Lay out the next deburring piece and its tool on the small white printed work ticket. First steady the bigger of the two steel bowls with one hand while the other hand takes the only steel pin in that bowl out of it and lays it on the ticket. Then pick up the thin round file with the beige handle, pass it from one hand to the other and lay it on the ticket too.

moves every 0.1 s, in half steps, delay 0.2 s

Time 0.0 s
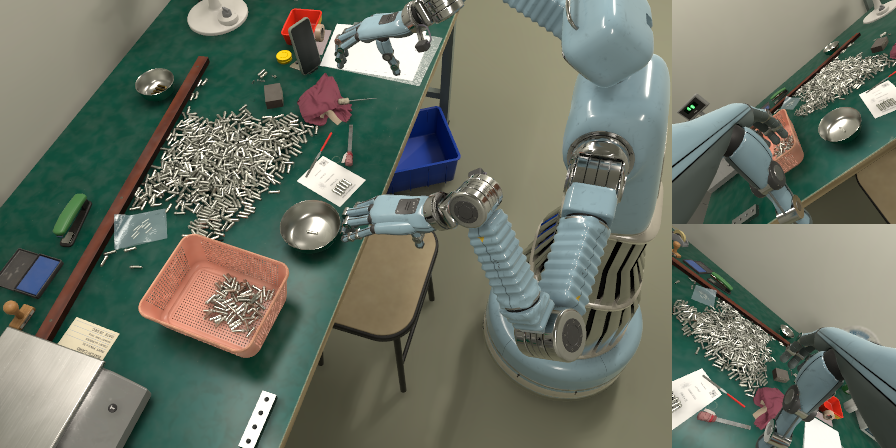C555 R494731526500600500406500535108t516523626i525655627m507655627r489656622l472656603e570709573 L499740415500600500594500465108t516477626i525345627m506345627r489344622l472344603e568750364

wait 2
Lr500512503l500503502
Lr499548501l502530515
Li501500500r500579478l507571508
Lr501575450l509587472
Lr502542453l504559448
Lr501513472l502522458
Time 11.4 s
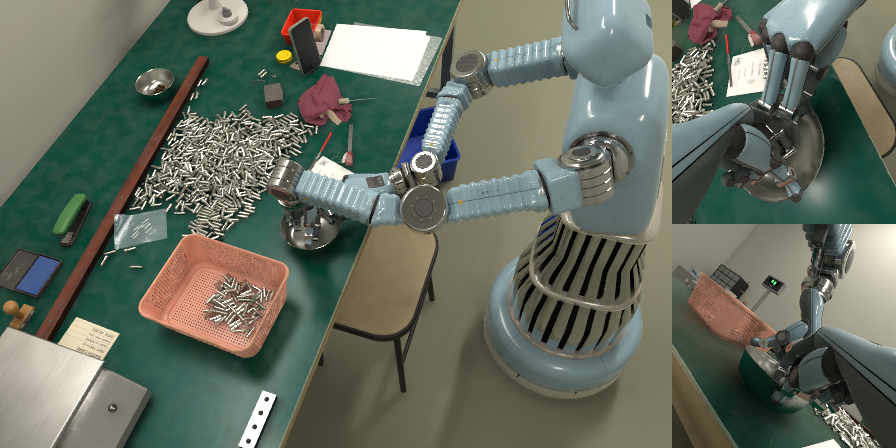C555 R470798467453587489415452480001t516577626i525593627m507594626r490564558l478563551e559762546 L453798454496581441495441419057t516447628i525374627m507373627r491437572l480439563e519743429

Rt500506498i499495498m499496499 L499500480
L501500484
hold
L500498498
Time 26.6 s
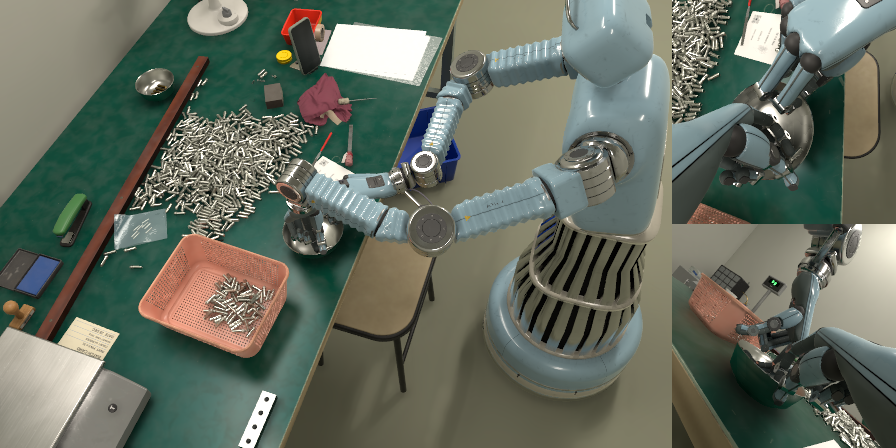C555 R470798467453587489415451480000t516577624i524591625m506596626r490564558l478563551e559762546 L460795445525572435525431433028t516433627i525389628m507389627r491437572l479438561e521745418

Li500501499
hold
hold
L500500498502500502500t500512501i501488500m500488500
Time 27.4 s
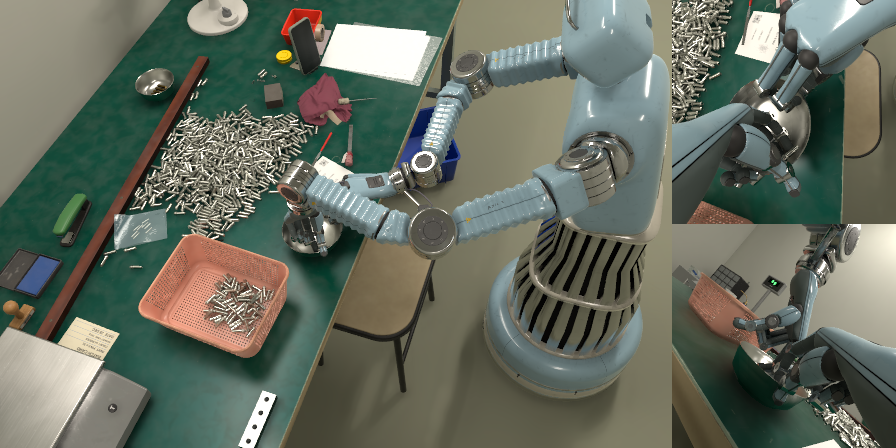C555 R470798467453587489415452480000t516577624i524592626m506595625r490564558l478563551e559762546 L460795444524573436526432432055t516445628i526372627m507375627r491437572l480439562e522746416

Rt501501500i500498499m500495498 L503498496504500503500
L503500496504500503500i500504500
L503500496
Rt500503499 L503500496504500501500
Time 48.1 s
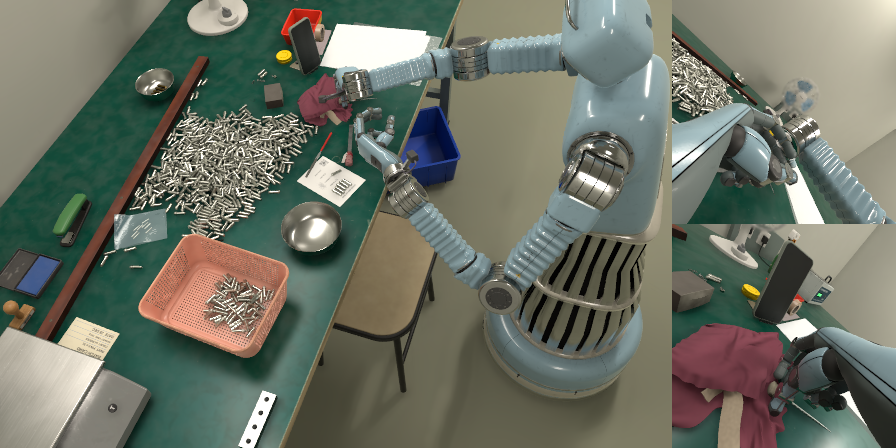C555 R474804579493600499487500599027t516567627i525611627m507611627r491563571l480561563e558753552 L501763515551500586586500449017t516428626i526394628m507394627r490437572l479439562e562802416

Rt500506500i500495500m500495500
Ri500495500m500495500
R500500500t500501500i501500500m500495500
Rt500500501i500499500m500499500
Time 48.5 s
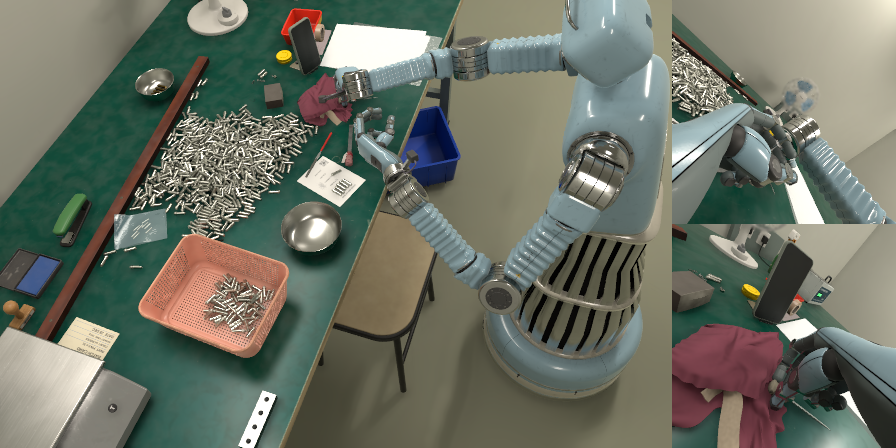C555 R474804579493600499487500599017t516572627i525606628m507606627r491564571l480561563e558753552 L501763515551500586586500449017t516428626i526394628m507394627r490437572l479439562e562802416

Rt500504499i499497499m500497499r499500497l500500497
Rt501511495i499490498m500492498r499499496
Rt501512495m500491498l501500496
Ri499491499r500500496l501500496
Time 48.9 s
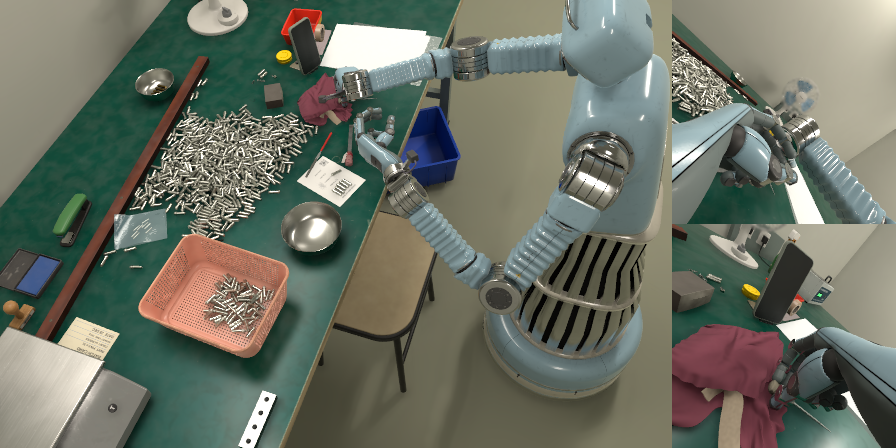C555 R474804579493600499487500599014t516573627i525604627m507604627r490563569l479561561e558753552 L501763515551500586586500449017t516428626i526394628m507394627r490437572l479439562e562802416

Rr500500496
Rr500500496l501500497
Rr500500496l500500497
R500496500
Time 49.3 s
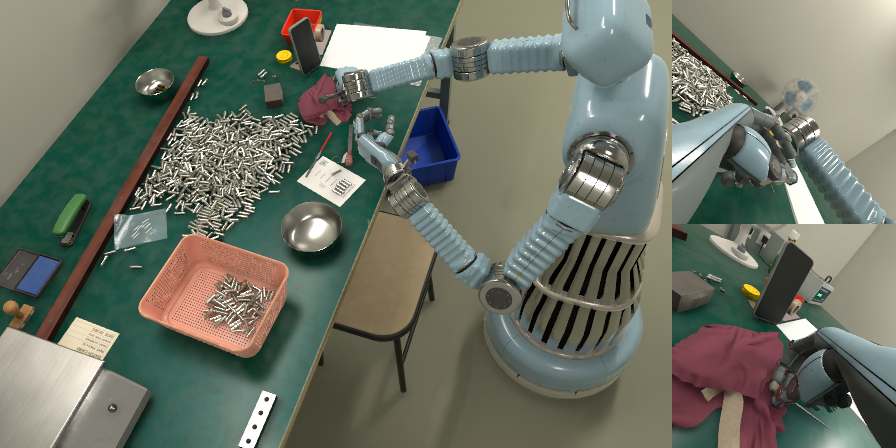C555 R474804579493600499487500599012t516574627i526602628m507602627r491563564l479561557e558753552 L501763515551500586586500449017t516428626i526394628m507394627r490437572l479439562e562802416

R500484498r500500496l500500497
R500466498
R501442496r499501497l501501497
R502426490498498502500
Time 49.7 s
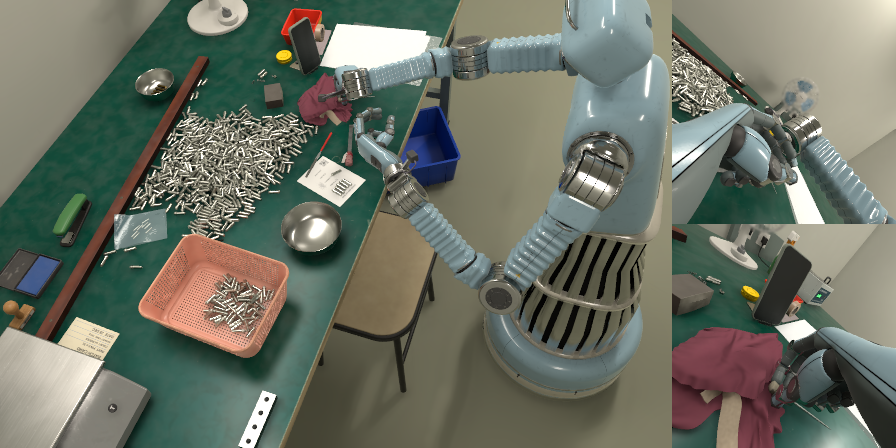C555 R474800579493600499487500599012t516574627i526602628m507602627r491562560l479561553e558752552 L501763515551500586586500449017t516428626i526394628m507394627r490437572l479439562e562802416

R503414482488488512500e521472558
R508408477476478524500r499502499l500500499e542482590
R516414474469472531500e556500592
R519424469464468535500e564512583
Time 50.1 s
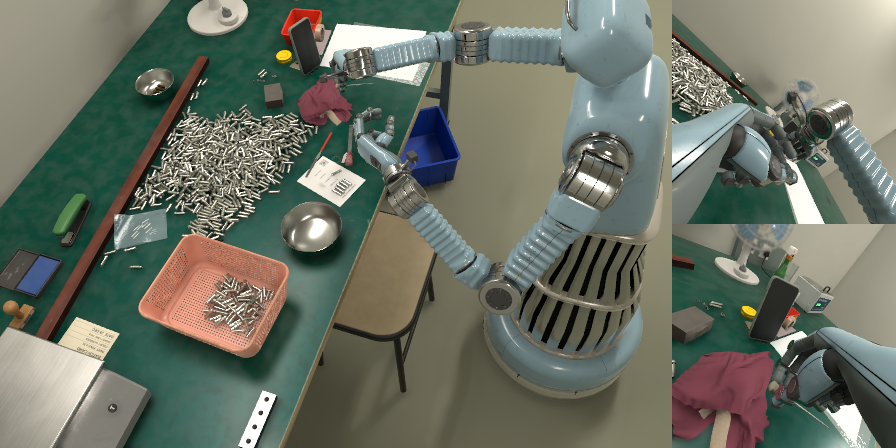C555 R474782574483598489478507597012t516574627i526602628m507602627r490563558l478562551e562747564 L501763515551500586586500449017t516428626i526394628m507394627r490437572l479439562e562803416

R522434461464468537500
R527444458464468537500
R531454456464468537500
R536462453464466537500
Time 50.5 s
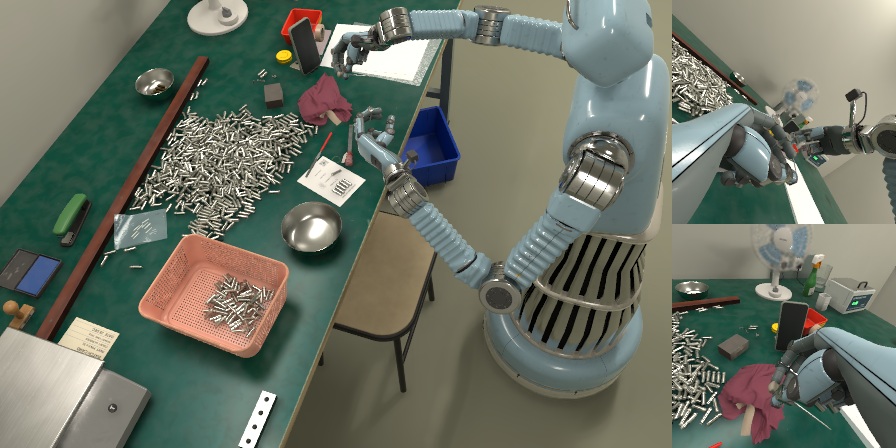C555 R477768566466586462455520587012t516574627i526602628m507602627r490564558l478562551e573749577 L502763515551500586586500449017t516428626i526394628m507394627r490437572l479439562e562802416

R540472452464466537500
R542478450461466538500
R543482448461468538500
R547486447464468537500e578566504
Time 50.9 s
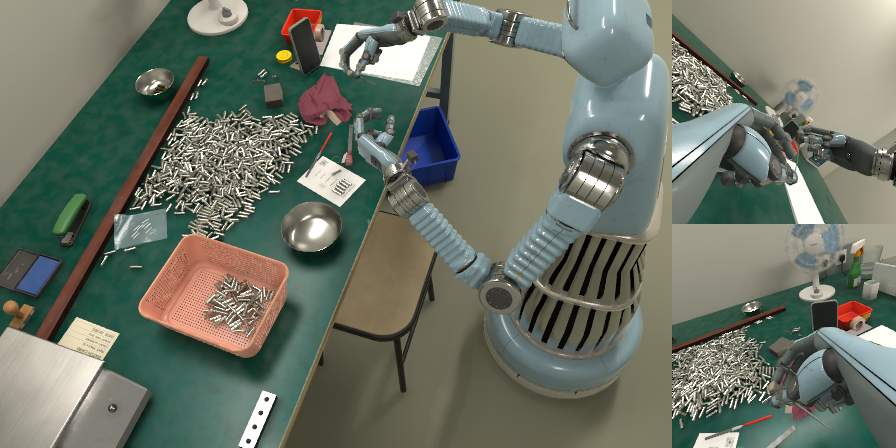C555 R486758553459557429426524562012t516574627i526602628m507602627r490565558l478562551e593764587 L501763515551500586586500449017t516428626i526394628m507394627r490437572l479439562e562802416

R549492445464466537500
R554494444462466536500
R554498444464470535500
R551500447471474532500
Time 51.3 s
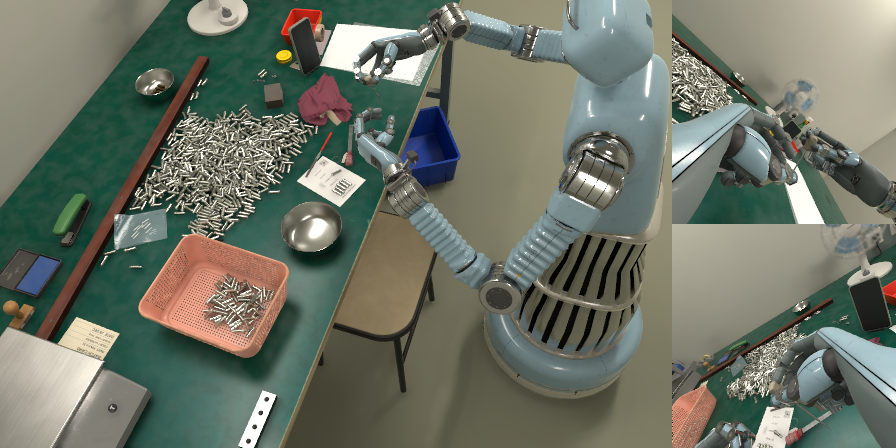C555 R498754539468524408408514536012t516574627i526602628m507602627r490565558l478562551e609779586 L501763515551500586586500449017t516428626i526394628m507394627r490437572l479439562e562802416

R543502456476480524500
R536502467481486517500
R522502479488492510500
R508500491495496503500
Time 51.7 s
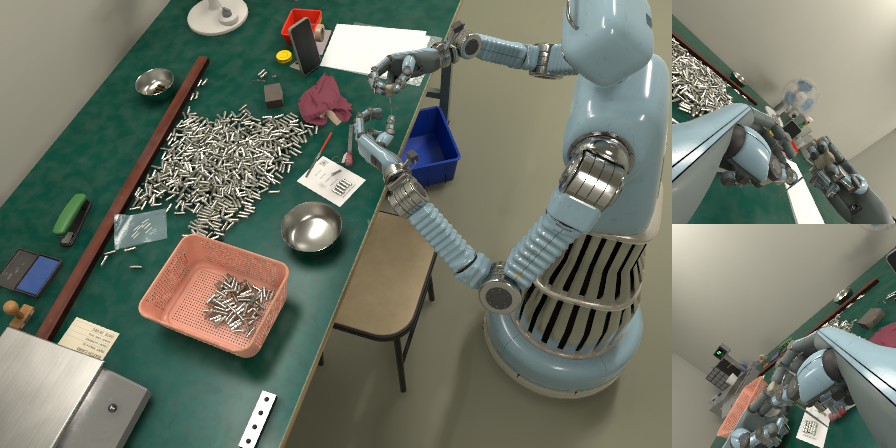C555 R508753529480502402402501520012t516574627i526602628m507602627r490565558l478562551e619788581 L501763515551500586586500449017t516428626i526394628m507394627r490437572l479439562e562802416

hold
hold
L507500509
L513500520502500502500
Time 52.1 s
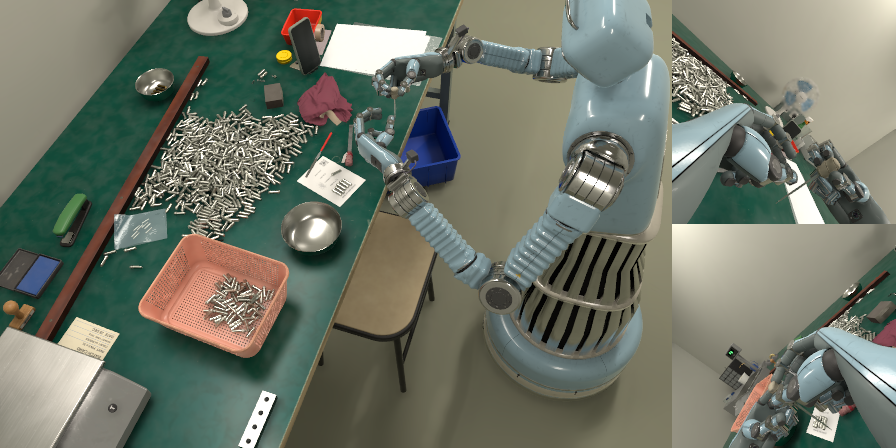C555 R509753528482500402402500518012t516574627i526602628m507602627r490565558l478562551e620789581 L502763515551500586586500449017t516428626i526394628m507394627r490437572l479439562e562802416

L516498529
L517500531502500502500
L516500527
L514500525
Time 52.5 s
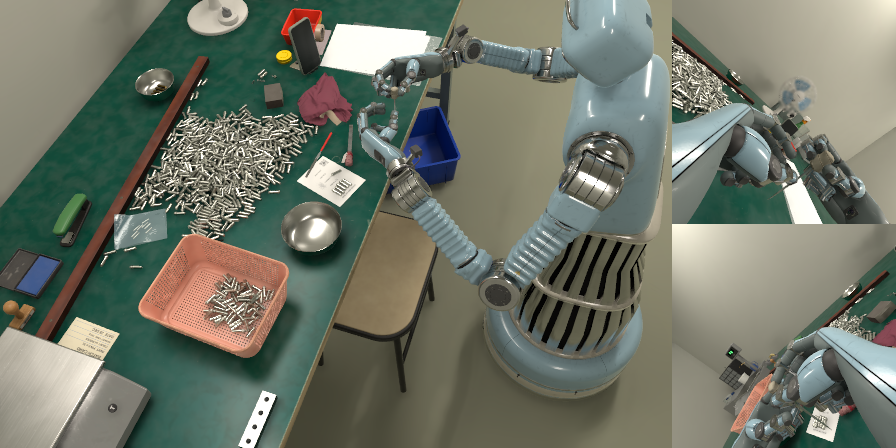C555 R509753528482500402402500518012t516574627i526602628m507602627r490565558l478562551e620789581 L505763521551500586586502449017t516428626i526394628m507394627r490437572l479439562e563804420

L511498518
L510498512
L505500507
hold
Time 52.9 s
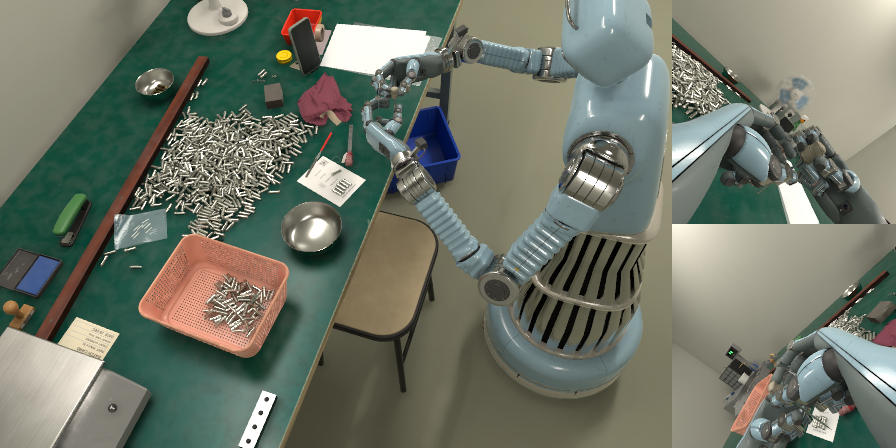C555 R509753528482500402402500518012t516574627i526602628m507602627r490565558l478562551e620789581 L507763525551500586586502449017t516428626i526394628m507394627r490437572l479439562e564805423

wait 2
Lt500494500i500505500m500505500
hold
Lt500494500i500505500m500505500
Lt500500501i500506500m500505500
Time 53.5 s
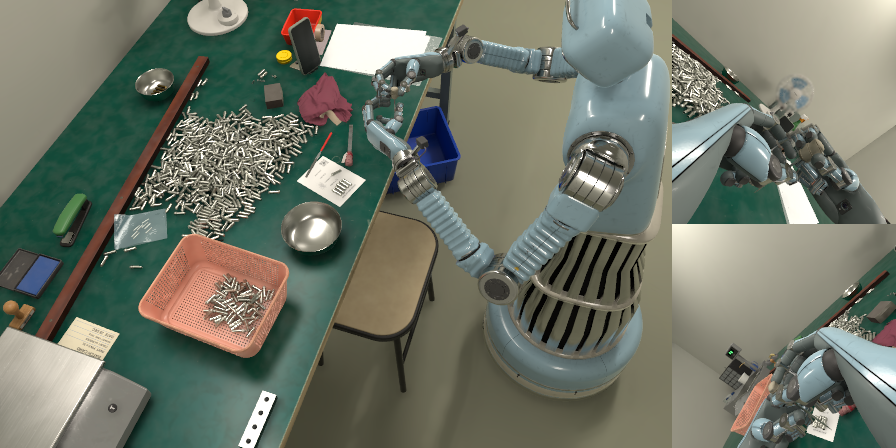C555 R509753528482500402402500518012t516574627i526602628m507602627r490565558l478562551e620789581 L507763525551500586586502449013t516426626i526397628m507397627r490437572l479439562e564805423

Lt500506501i500505500m500505500
Li500506500m500505500
Lt500499500i500501500m499500500
Lt501490498i499500500m500500499r500500498l501500499
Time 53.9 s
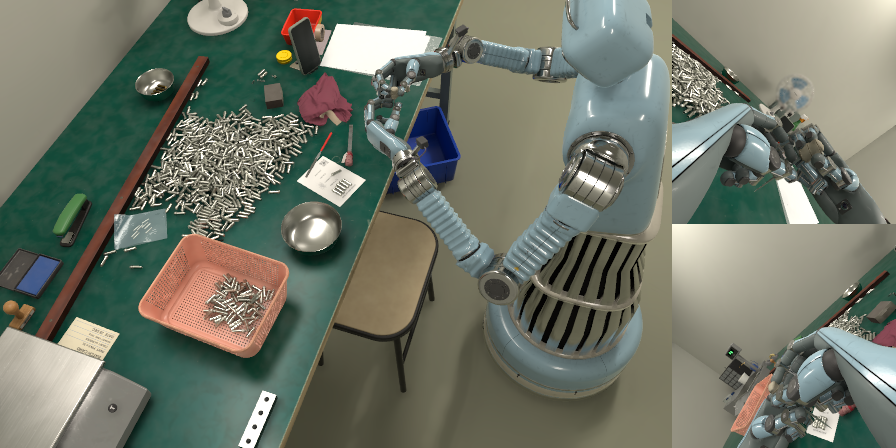C555 R509753528482500402402500518012t515574627i526602628m507602627r490565558l478562551e620789581 L507763525551500586586502449007t516426628i526404628m507403627r490437572l479439562e564805423

Lt500492498i500501500m500503500r500499500l501500501
Lt500497499i500502500
R502500500 Lt500497499i500501499m500499500r500499500l501500500
Lt501494498i499501499m500499499r500500496l501500497
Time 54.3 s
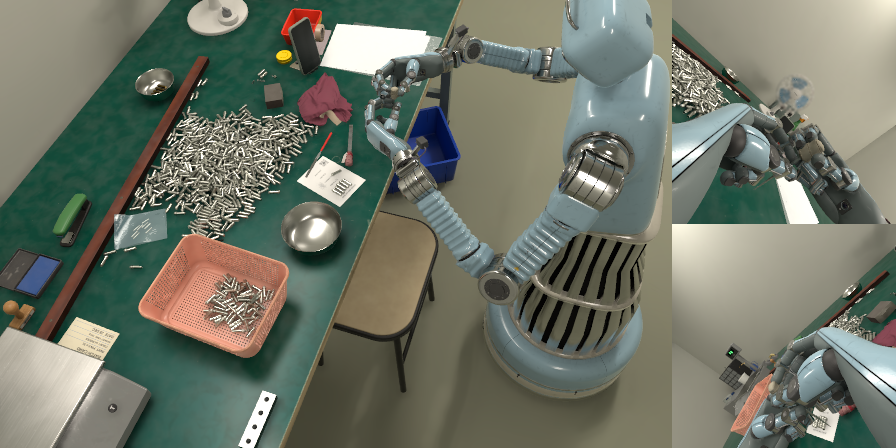C555 R509753528482500402402500518011t515574627i526601628m507602628r490565558l478562551e620789581 L507763525551500586586502449000t516421626i526405628m507405627r490437572l479439562e564805423

Lt501493498i499501499
Lr500500496l501500496
Li500502500m500502500r500500496l501500497
Rt502507498m499492497 Lt500497499r500500496l501500497
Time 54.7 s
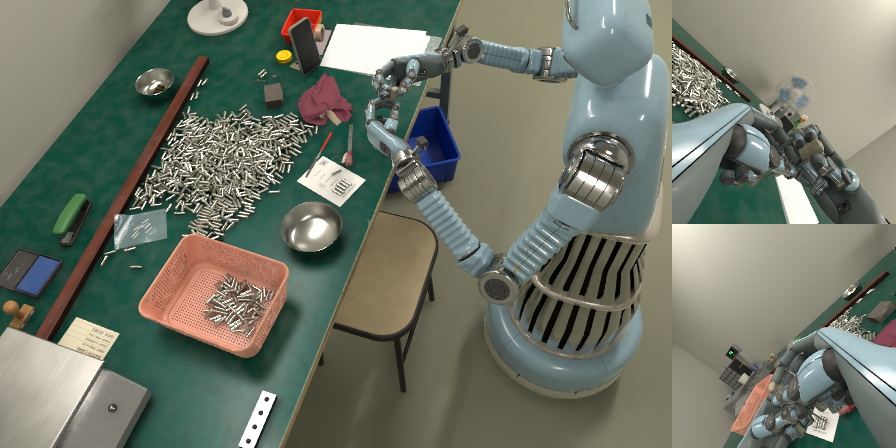C555 R509753528482500402402500518009t515576626i525600627m507602628r490565558l478562551e620789581 L507763525551500586586502449000t516419626i525406627m507404627r491437569l480439560e564805423

Lr500500496l500500497
Lt500497499i500502499m500502499r499500496l500500497
Lt500498500i500501500m500501500r500500499l500500499
Lt501500500i500499500m500499500r500500502l501500502
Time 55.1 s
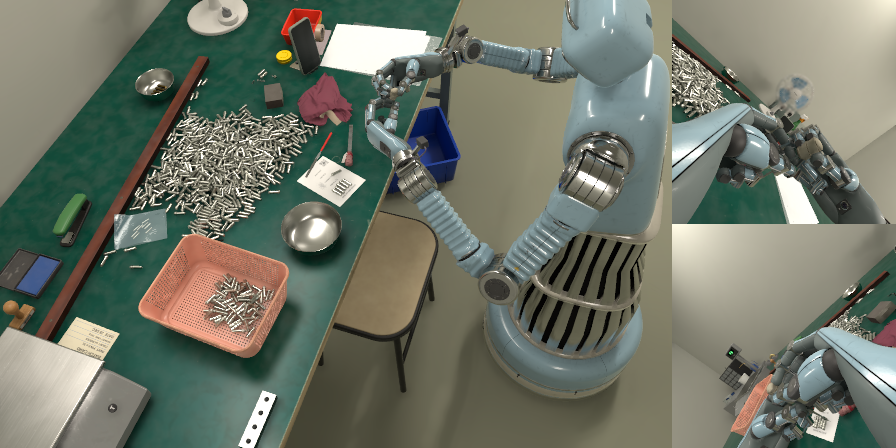C555 R509753528482500402402500518009t515576626i525600627m507603628r490565558l478562551e620789581 L507763525551500586586502449000t516418625i525407627m507405627r491438565l479438556e564805423

Lt500502500i500497500m500497500l501500502
Lt500503500i500495500m500495500
Lt500509501i500490500m500491500r500499502l500500502
Lt500512501i500491500r500500503l501501504
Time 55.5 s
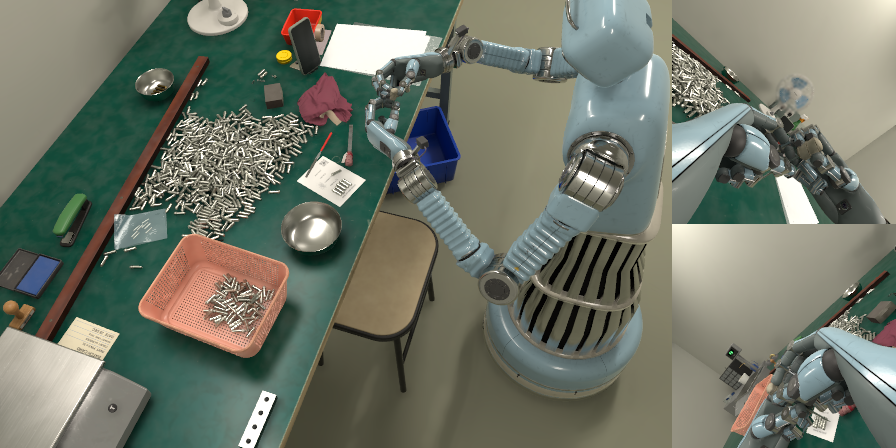C555 R509753528482500402402500518009t515576626i525600627m507602628r490565558l478562551e620789581 L507763525551500586586502449000t516419626i525405627m507403627r491438566l479438557e564805423

Lt500509500l501501504
Lt500501500r499500503l501501504
hold
Lr499499502
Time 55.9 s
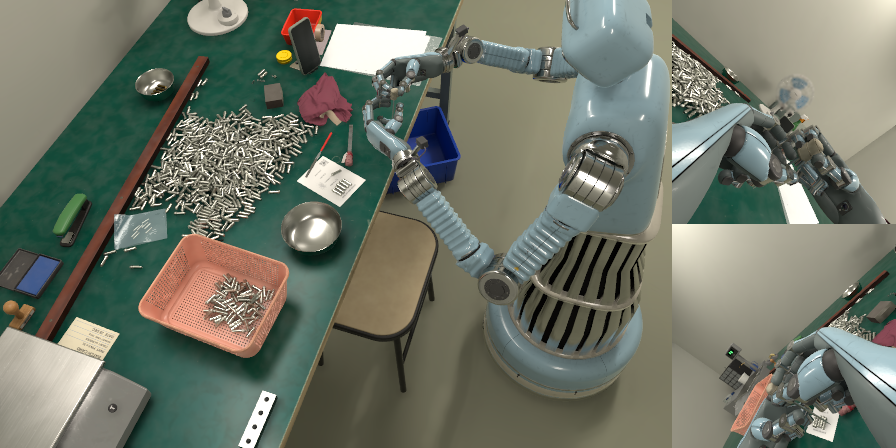C555 R509753528482500402402500518009t516576626i525600627m507602628r490565558l478562551e620789581 L507763525551500586586502449019t516430626i526395627m507395627r491438569l480439560e564805423

L500498498
L499498496
L499500496
hold
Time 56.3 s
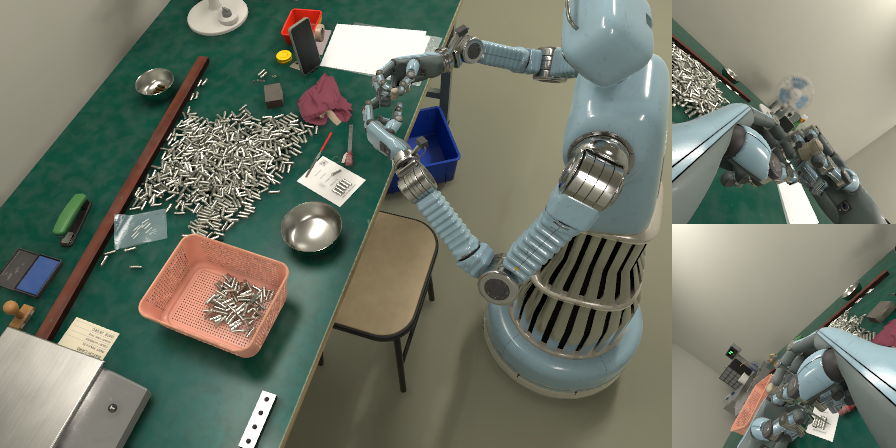C555 R509753528482500402402500518009t516576626i525600627m507602628r490565558l478562551e620789581 L507763525551500586586502449016t516427626i526395627m507395627r490437571l479439562e564805422

hold
hold
L500498498503500505500t500494500i500505500m500505500
L500498498507500509500
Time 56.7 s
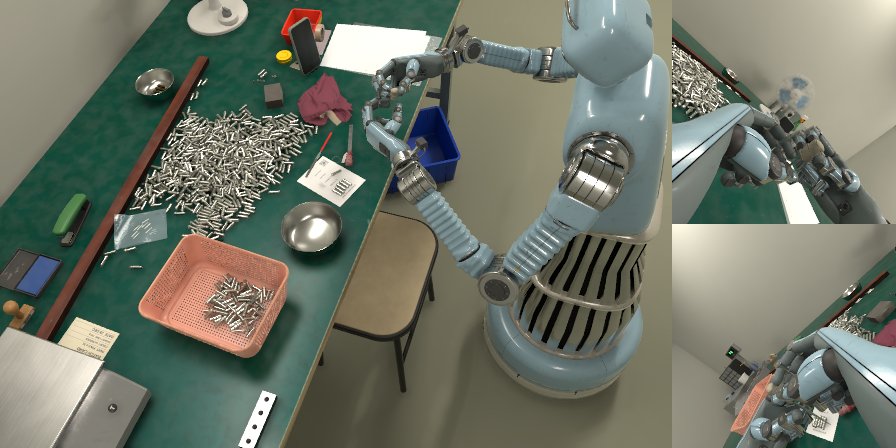C555 R509753528482500402402500518009t516576626i525600627m507602628r490565558l478562551e620789581 L507763525551500586586502449016t516427626i526395627m507395627r490437571l479439563e564805422

Lt500494499i500505500m500505500
Lt500501499i500505500m500505500
Lt500507501i500505500m500505500
Li500505500m500505500
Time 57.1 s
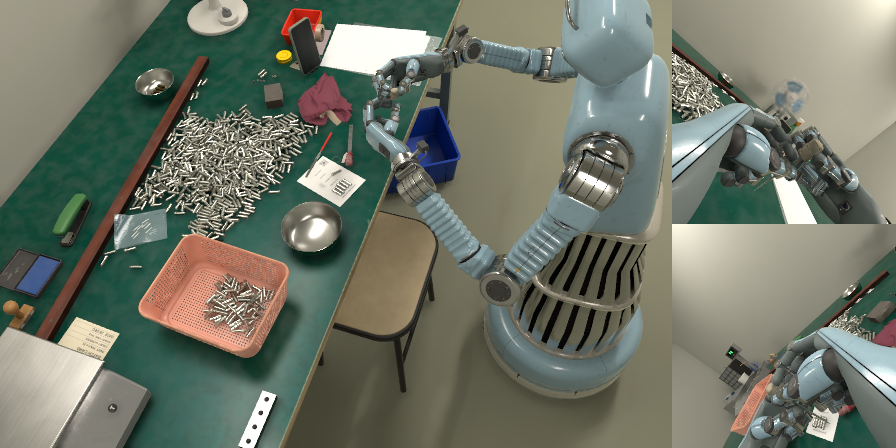C555 R509753528482500402402500518009t516576626i525600627m507602628r490565558l478562551e620789581 L507763525551500586586507449004t516422626i526401627m507401627r490437571l479439563e564805422

Lt500499500i499500500m499500500
Lt500493499i500501500m500501500r500500498l501500498
Lt500491497i500501499m500501499r500500496l501500496
Li500502499m500502499
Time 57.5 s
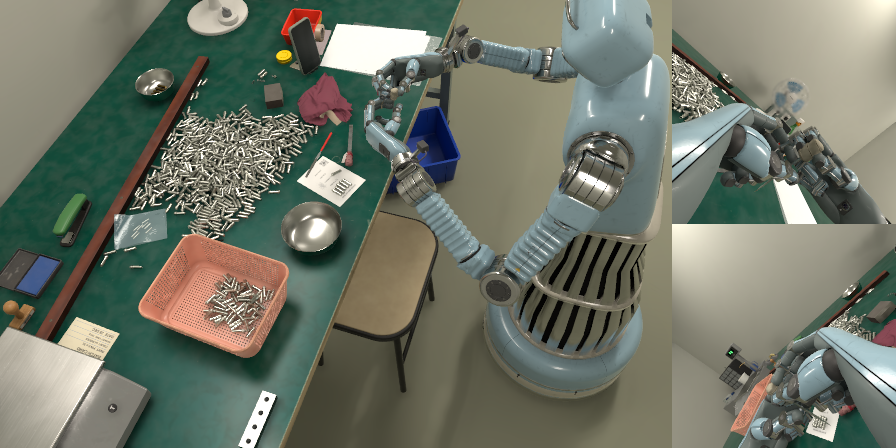C555 R509753528482500402402500518009t516576626i525600627m507602628r490565558l478562551e620789581 L507763525551500586586507449004t516425627i525404627m507404627r490437571l479439562e564805422

Lr500500496l501500496
Lr500500496l501500497
Lt500498500r500500498
Lt500499500i500501500m500501500r500500501l500500501
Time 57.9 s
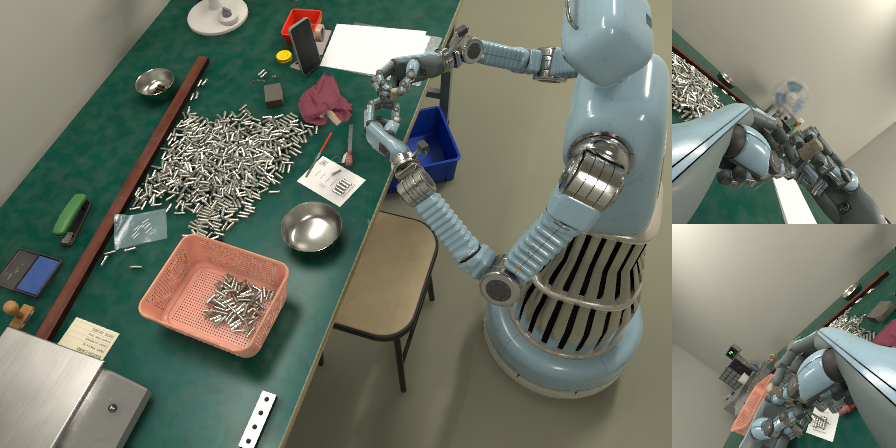C555 R509753528482500402402500518009t516576626i525600627m507602628r490565558l478562551e620789581 L507763525551500586586507449000t516421625i525405627m507405626r491438566l479439557e564805422

Lt500501500i500499500m500499500r500500502l500500502
Lt500503499i500496500m500496500
Lt500504500i500496500m500496500r500499501
L500500498t500503500i500497500m500497500
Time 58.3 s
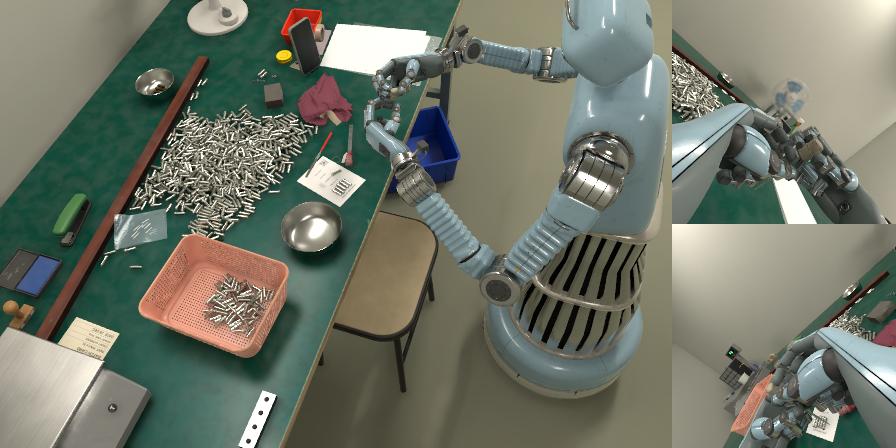C555 R509753528482500402402500518009t516576626i525600627m507602628r490565558l478562551e620789581 L507763525551500586586507449002t516423625i525404627m507404627r491438567l479439558e564805422

L498500498i500495500m500495500r499499501l501500501
Lt500499500r499500502l501500502
Lt500499501r499500503
Rt501507497i500496499m499492496 Lt500500501i500498501m500498501l500500502
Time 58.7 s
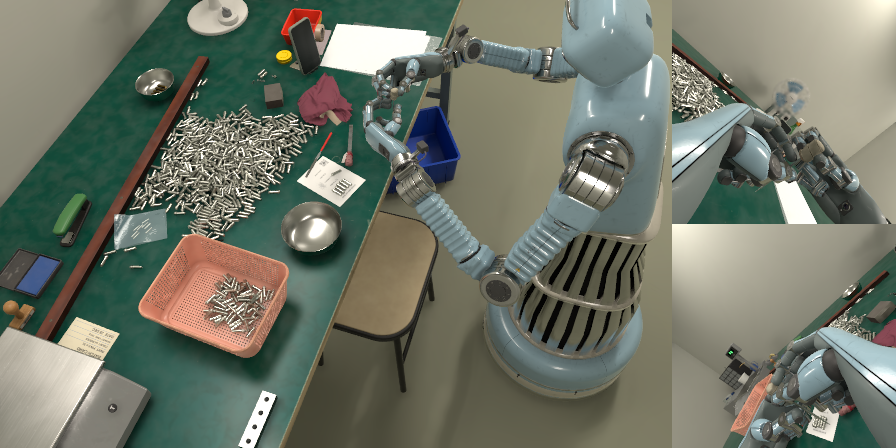C555 R509753528482500402402500518009t516576626i525600627m507602628r490565558l478562551e620789581 L506763524551499586586507449010t516426626i525399627m507399627r491438568l479439559e564805422

Lr500499502l501500502
Lt500497500i500504500m500504500
L502500500t500495500i500505500m500505500l501500501
Li500505500m500505500
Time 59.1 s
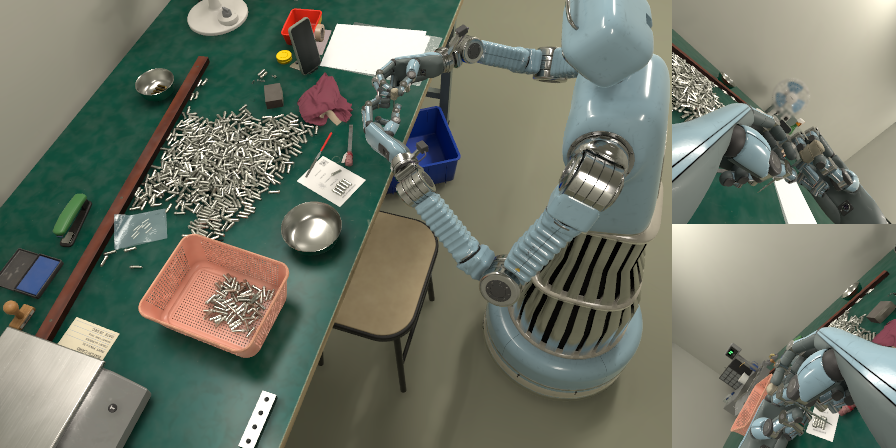C555 R509753528482500402402500518009t516575626i526600627m506601627r490565558l478562551e620789581 L506763524551500586586507449011t516425627i525397628m507397627r491437571l479439562e564805422

Lt500501500i500505500m500505500
Lt500503500i500505500m500505500
Lt500501500i500499500m500499500
Lt501494499i500499500m500499500r500500499l501500499
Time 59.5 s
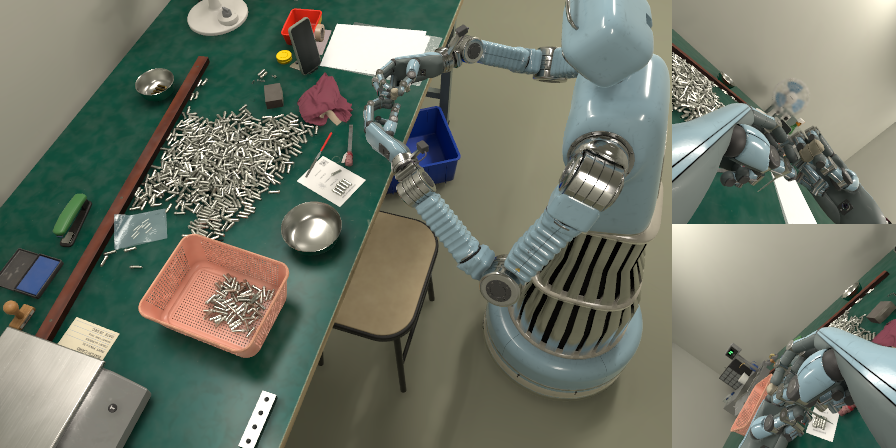C555 R509753528482500402402500518009t516575626i526600627m506601627r490565558l478562551e620789581 L507763524551500586586507449003t516423627i526404627m507404627r491437572l479439562e564805422

Lt501491498i500500499m500500499r500501496l501500496
Lm500502499
Lt500495498i499502499m500502499r500500496l501500496
Rt500504499i499498499m500499501 Lt500497499i499503500m500503500r500500496l501500497
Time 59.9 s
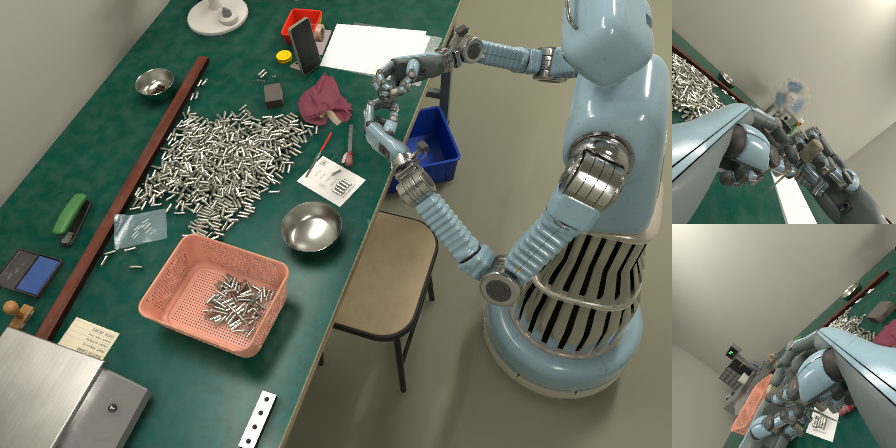C555 R509753528482500402402500518000t517581624i525596627m506595625r490565558l478562551e620789581 L507763524551500586586507449000t517417625i526404627m507404627r491438568l479439559e564805422

Rt499496503i500497501m501499503r501499514l502499512 Lt500497499r500500496l501500497
Rt499497503 Li500503500r499500496l500500497
Rt500498502 Lm500502500r499500496l500500497
Rt500497500 Lt500496499i500503500m500503500r499500496l500500497
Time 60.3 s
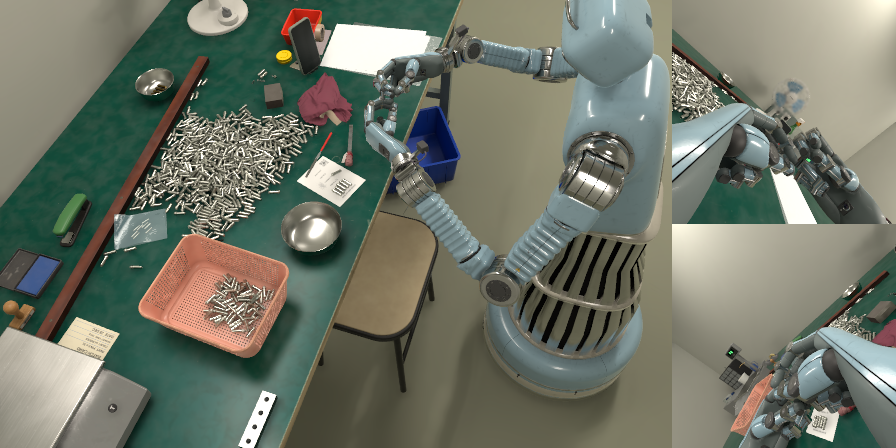C555 R509753528482500402402500518000t516579626i525594627m507594627r491563568l479560560e620789581 L507763524551500586586507449000t516416625i525405627m507406627r491438564l479439555e564805422

Rt500502499l501500500 Lt500497499r500499497l500499497
Rt500505498i500499499m500498499r500500499l501500498 Lt500498500m500502500r500498499l501499499
Rt501508498i499497499m499496499r500499496l501500496 Lt500501500i500501500m500501500r500498503l501501503
Rt501509497i499496498m499495498 Lt500499500r499499506l501501506
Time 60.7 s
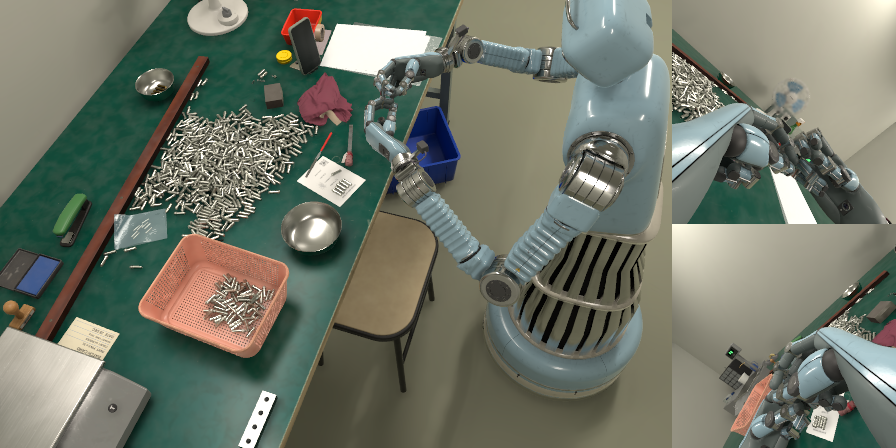C555 R509753528482500402402500518000t516580626i525593627m507593627r491563571l479561562e620789581 L507763524551500586586507449000t516416625i526406627m507406627r491438560l479438552e564805422

Rt501505498i499497499m500497499r499500496l501500496 Lt500497499i500502499
Rt500499500i501500500m501500500r499500496l501500497 Lr499500502l501500502
R502500502i500501500m500501500l500500498 L498500498r500500499
R505500517t500495502i501506501m500506501r500499500l501500500 L493500483t500503501i500496501m500496500r500500501l501500500
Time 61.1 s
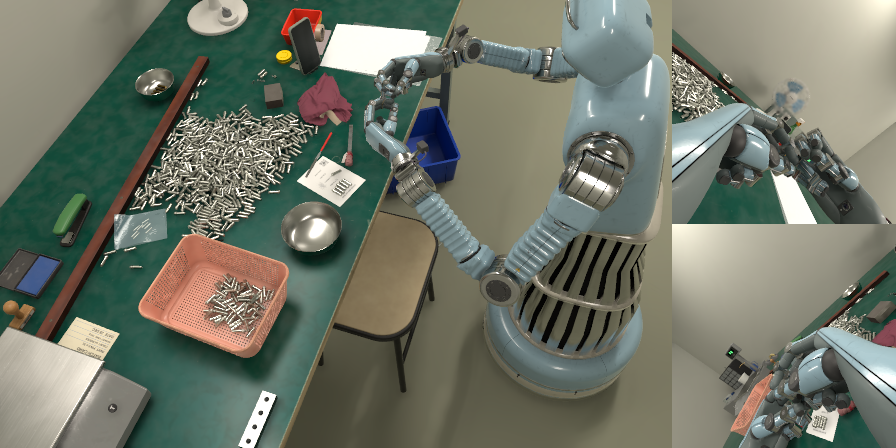C555 R509753528482500402402500518000t516583625i525592627m507592627r491563566l479561558e620789581 L507763524551500586586507449000t516416625i526407627m507407628r490437566l479439558e564805422

R508500536502500500500t500490502i501514501m501515501r500500503l501499503 L483500465t500511502i501487501m501486500r500500503l501500502
R514502553512496498500t500484501i501520500m500520500r500499504l501499504 L475502443493502503500t500516502i500481500m500482500r500501504
R520506564525490494500t500489501i500516500m500516500r500500503l501499504 L469502426484506510500t500514501i500483499m500484499r500501504l501500502
R526506563538486492500r500500503l501500502 L471502414469512517500t500510500i499490499r500500503l501500502
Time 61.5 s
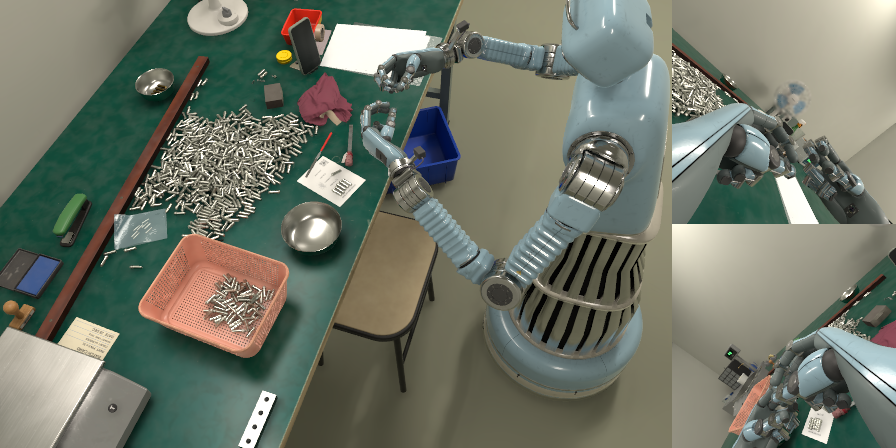C555 R511754536483504402401500517016t516573627i527606628m508606628r491562568l479560560e623786584 L503764517551502586586507449014t516425627i527395628m508394628r491437568l479439559e563803416

R529506559548482491500t500495500i499503500r500501502l501501502 L474502409456516523500t499510501
R530508551552480490500 L482500412451518525500r500499501l501500502
R530510543553480488500t501500499r499501501 L487502419449518526500t501500499
R530514537553480488500t501501498 L492504426449520528500t501497497
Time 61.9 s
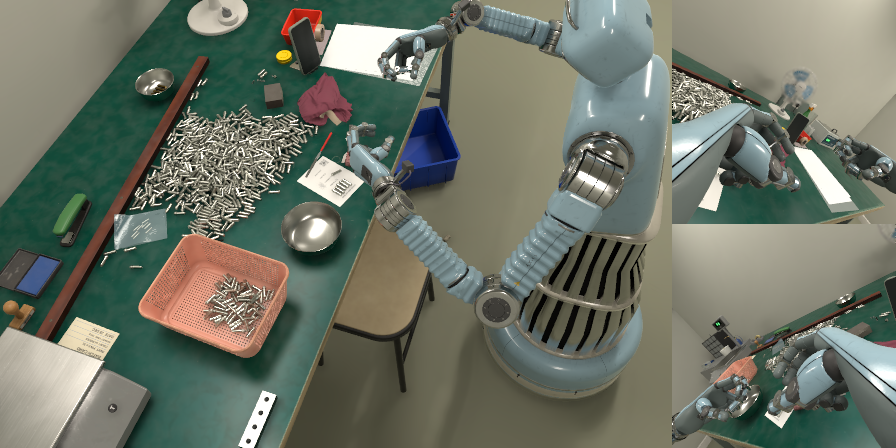C555 R518757549497538407400503505036t516562629i526615628m507614628r491562571l479560562e625773594 L498766497557534575579503439038t515440629i526385627m507386627r491437571l479439562e554789399

R531516533555480488500t500500499 L493506430449520526500
R534518530555480488500 L497508433449518526500t500499499
R534518526552480490500 L501510433449518526500
R535522522552480490500 L505510432449518526500
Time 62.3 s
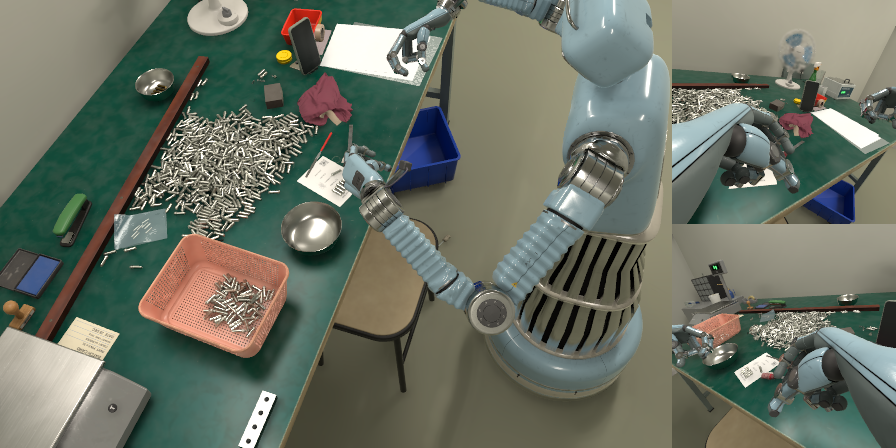C555 R526763558514571431401513493035t516563627i525615628m507614628r490563571l479561563e624758600 L496769480555570546570492429034t516436627i526385627m507386627r491437572l480439562e547772389

R537524520553482488500 L505512432449518526500
R540528517553482488500 L507516430449518526500
R542530517552480490500 L510516427451518527500
R542530515548482491500 L511518429456518523500
